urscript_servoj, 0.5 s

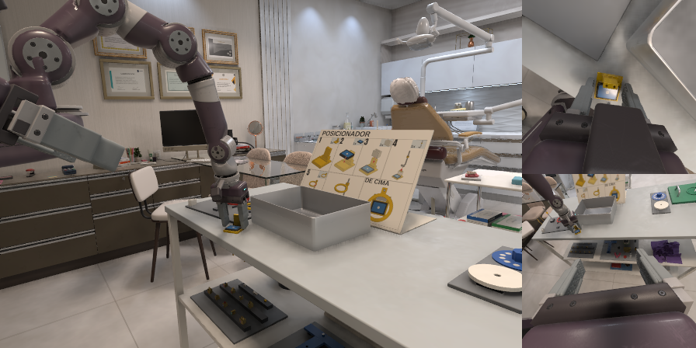R joints 14 -8 64 118 -80 -59 -171, 337 -65 291, 40 77 -50, 87 -48 -4, 94. L joints 42 46 55 63 -46 9 78, 345 480 24, 5 19 -98, 97 -26 0, 53. Torso joints 827. Base. Camera 597 -381 320, -19 97 -17, 98 18 -4
servoj([0.2529, -0.1481, 1.1225, 2.0587, -1.4007, -1.0277, -2.9765]) # right
rq_move(0) # right
servoj([0.7375, 0.8092, 0.9570, 1.1054, -0.8000, 0.1490, 1.3564]) # left
rq_move(112) # left
set_torso([0.827])
set_base([0.000, 0.000, 0.0000])

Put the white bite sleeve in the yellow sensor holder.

servoj([0.2536, -0.1485, 1.1233, 2.0592, -1.4008, -1.0281, -2.9778]) # right
servoj([0.7591, 0.6862, 0.9108, 1.2591, -0.7652, 0.1522, 1.2902]) # left
set_base([0.000, 0.000, 0.0003])
